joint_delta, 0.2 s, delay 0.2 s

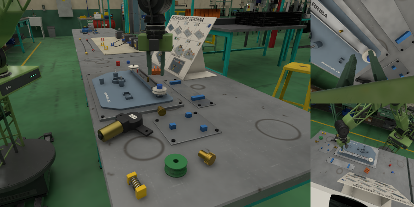R joints 18 46 75 0 59 -103, 964 -294 86, 0 0 -100, 100 -9 0, 34. Torso joints 561. Base. Camera 1014 -997 301, -7 90 -42, 100 7 -1

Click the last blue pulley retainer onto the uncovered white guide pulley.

R450451608500443550500 B500500500
